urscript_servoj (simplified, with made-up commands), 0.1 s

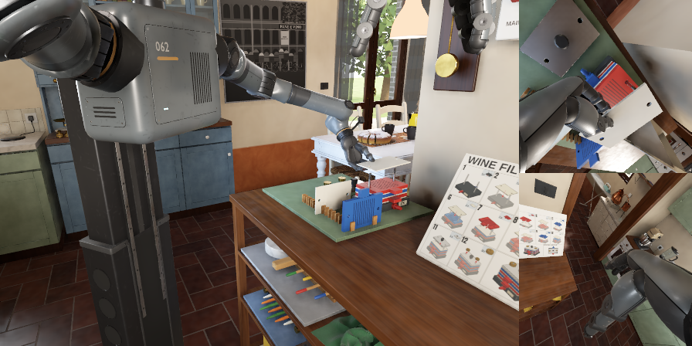R joints 70 65 -33 103 -112 96 -135, 554 -145 521, 0 0 -100, 100 0 0, 96, tips 17 -13 122, 29 106 123, 6 107 125, -18 107 121. L joints -11 73 -1 59 130 -63 80, 430 639 166, 74 -65 -14, 2 -19 98, 0, tips 16 -39 123, 24 -53 125, 6 -53 124, -13 -53 120. Torso joints 853. Base. Camera 569 -581 499, -42 86 -30, 90 43 -3
right: servoj([1.2259, 1.1316, -0.5676, 1.8025, -1.9472, 1.6788, -2.3550])
right: rq_move(0)
right: set_thumb([0.017, -0.013, 0.122])
right: set_index([0.029, 0.106, 0.123])
right: set_middle([0.006, 0.107, 0.125])
right: set_ring([-0.018, 0.107, 0.121])
left: servoj([-0.1992, 1.2761, -0.0133, 1.0287, 2.2769, -1.0928, 1.3928])
left: rq_move(255)
left: set_thumb([0.016, -0.039, 0.123])
left: set_index([0.024, -0.053, 0.125])
left: set_middle([0.006, -0.053, 0.124])
left: set_ring([-0.013, -0.053, 0.120])
set_torso([0.853])
set_base([0.000, 0.000, 0.0000])

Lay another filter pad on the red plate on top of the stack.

left: servoj([-0.2067, 1.2830, -0.0255, 1.0455, 2.2847, -1.0698, 1.4754])
left: rq_move(254)
left: set_thumb([0.022, -0.074, 0.104])
left: set_index([0.022, -0.032, 0.114])
left: set_middle([0.006, -0.045, 0.120])
left: set_ring([-0.013, -0.049, 0.118])
